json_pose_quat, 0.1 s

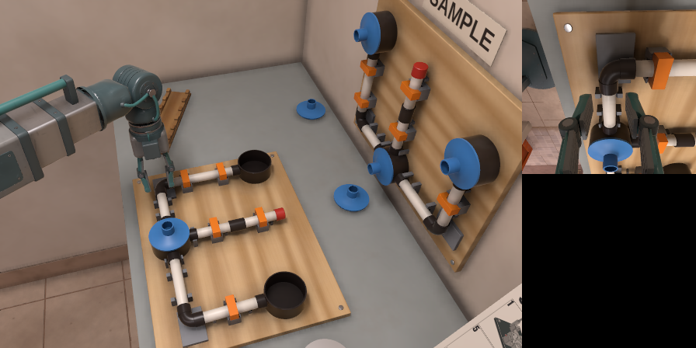R 512 262 926, 1 -16 -99, 100 3 0, 38. Base. Camera 525 -455 1662, 20 66 -72, 96 -28 1
{"arm": {"position": [0.512, 0.262, 0.926], "rotation": [0.058, 0.695, 0.714, -0.055], "gripper": 0.038}, "base": [0.000, 0.000, 0.000]}

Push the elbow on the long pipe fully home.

{"arm": {"position": [0.512, 0.262, 0.913], "rotation": [0.060, 0.692, 0.717, -0.059]}}
